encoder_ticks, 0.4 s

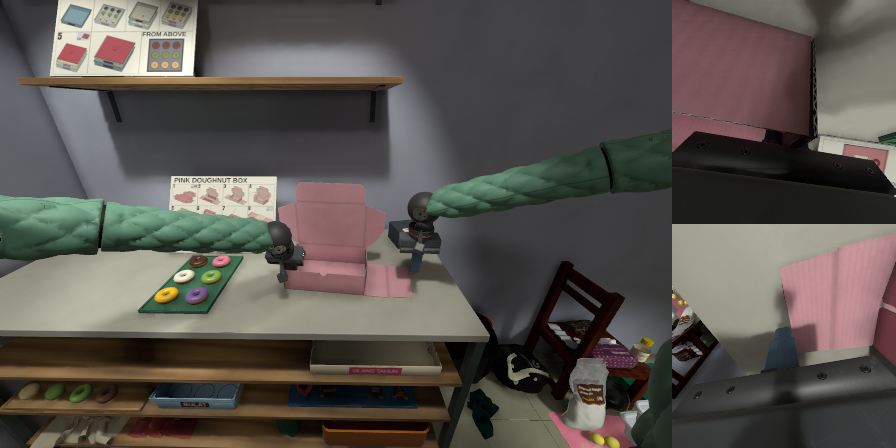R joints -29 117 14 116 99 -64 64, 646 -518 57, 6 -6 -100, 48 88 -3, 0. L joints 103 13 -114 94 71 -49 63, 850 -178 22, 47 -28 -84, 50 86 0, 6. Torso joints 546. Base. Camera 145 -41 509, 84 -35 -42, -39 -92 0
1723,3380,2211,3372,3179,1317,2777,0,3222,2195,755,3114,2851,1495,2759,6,546,0,0,2048

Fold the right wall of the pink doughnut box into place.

1714,3390,2212,3346,3231,1271,2744,0,3217,2198,752,3120,2816,1507,2784,0,545,0,0,2048
